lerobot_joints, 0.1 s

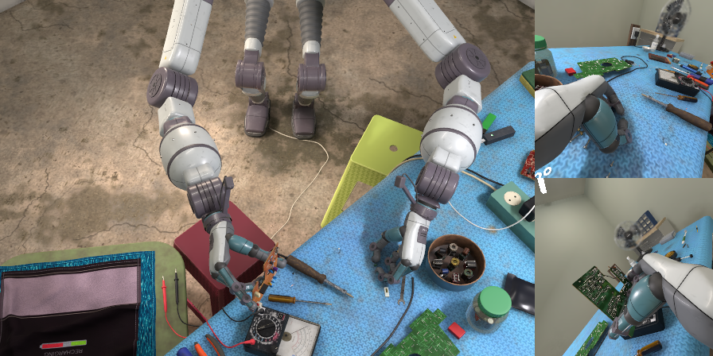R joints 101 12 -37 59 42 -19 74, 1160 3 141, 47 86 -19, 88 -45 15, 72, tips 20 -7 154, 22 120 155, 7 51 138. L joints 102 43 -51 72 71 -46 48, 1038 266 0, 17 -65 -74, -96 -26 1, 4, tips 25 -40 132, 27 -75 134, 9 -54 88. Torso joints 168. Camera 1746 44 1397, -56 -3 -83, -6 100 0
{"right_j1.pos": 101.3, "right_j2.pos": 12.5, "right_j3.pos": -36.9, "right_j4.pos": 58.6, "right_j5.pos": 41.6, "right_j6.pos": -19.0, "right_j7.pos": 73.9, "right_grip.pos": 60, "right_thumb_x.pos": 19.6, "right_thumb_y.pos": -6.5, "right_thumb_z.pos": 153.7, "right_index_x.pos": 22.1, "right_index_y.pos": 119.9, "right_index_z.pos": 155.1, "right_middle_x.pos": 6.8, "right_middle_y.pos": 51.1, "right_middle_z.pos": 137.8, "left_j1.pos": 101.5, "left_j2.pos": 42.6, "left_j3.pos": -50.8, "left_j4.pos": 72.3, "left_j5.pos": 71.0, "left_j6.pos": -45.6, "left_j7.pos": 47.6, "left_grip.pos": 3, "left_thumb_x.pos": 24.9, "left_thumb_y.pos": -40.3, "left_thumb_z.pos": 132.0, "left_index_x.pos": 26.9, "left_index_y.pos": -75.0, "left_index_z.pos": 133.9, "left_middle_x.pos": 8.6, "left_middle_y.pos": -54.2, "left_middle_z.pos": 87.9, "t1.pos": 167.6}

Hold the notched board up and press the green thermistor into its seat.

{"right_j1.pos": 101.3, "right_j2.pos": 12.5, "right_j3.pos": -36.9, "right_j4.pos": 58.6, "right_j5.pos": 41.6, "right_j6.pos": -19.0, "right_j7.pos": 73.9, "right_grip.pos": 47, "right_thumb_x.pos": 21.6, "right_thumb_y.pos": 25.3, "right_thumb_z.pos": 157.2, "right_index_x.pos": 23.0, "right_index_y.pos": 86.0, "right_index_z.pos": 156.6, "right_middle_x.pos": 6.9, "right_middle_y.pos": 51.9, "right_middle_z.pos": 138.3, "left_j1.pos": 101.5, "left_j2.pos": 42.6, "left_j3.pos": -50.8, "left_j4.pos": 72.4, "left_j5.pos": 71.0, "left_j6.pos": -45.6, "left_j7.pos": 47.6, "left_grip.pos": 3, "left_thumb_x.pos": 24.8, "left_thumb_y.pos": -40.2, "left_thumb_z.pos": 132.1, "left_index_x.pos": 27.0, "left_index_y.pos": -74.8, "left_index_z.pos": 133.8, "left_middle_x.pos": 8.7, "left_middle_y.pos": -54.2, "left_middle_z.pos": 88.8, "t1.pos": 167.6}
